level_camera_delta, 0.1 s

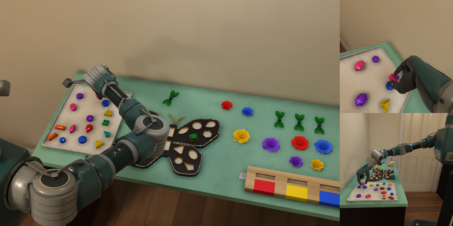R -308 1132 1079, 0 100 4, -18 -4 98, 10, tips 16 28 124, 16 62 125, 7 45 63, -10 42 56, -22 42 51. Base. Camera 1967, -3 76 65, 100 4 0

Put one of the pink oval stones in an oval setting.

R531498455500488500490t501512497i501491497m500500500r500502499l501500500 B500500500
